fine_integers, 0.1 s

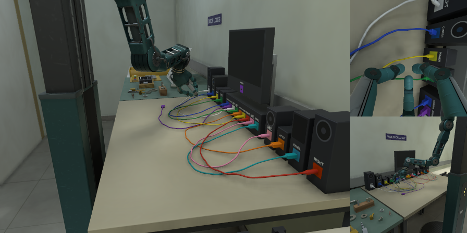R 324 419 927, 54 37 -76, 84 -30 45, 17, tips 0 -17 152, 14 8 152, -14 8 152. Base. Camera 223 -851 1210, 0 95 -30, 100 -1 -3
32353,41921,92734,22455,18190,10687,1673,0,-1713,15238,1435,829,15245,-1411,815,15221,0,0,0

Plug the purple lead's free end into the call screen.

32149,41969,92771,22389,18330,10575,1735,0,-1743,15235,1430,810,15211,-1427,809,15203,-18,0,0
